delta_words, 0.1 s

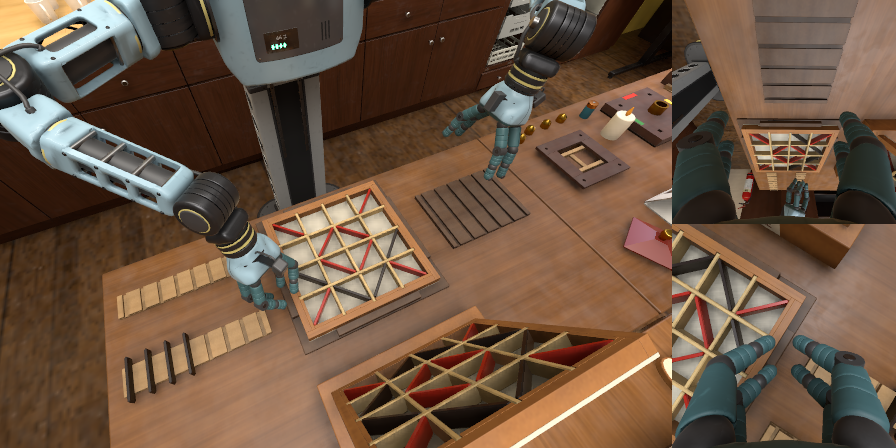R -110 550 220, 33 92 -22, -55 0 -84, 17, tips 19 -16 131, 19 17 131, -19 16 131, -19 -16 131. L 270 450 477, -27 95 -12, 42 0 -91, 112, tips 19 66 131, 19 -66 131, -19 -66 131, -19 66 131. Base. Camera 622, -1 83 56, 100 1 0

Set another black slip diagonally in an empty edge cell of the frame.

R left 57 down 1 near 38 cw 12 close 1t500501500i500500500m500500500r500501500 L right 0 tipaway 0t500500500i500500500m500500500r500500500 B500500500
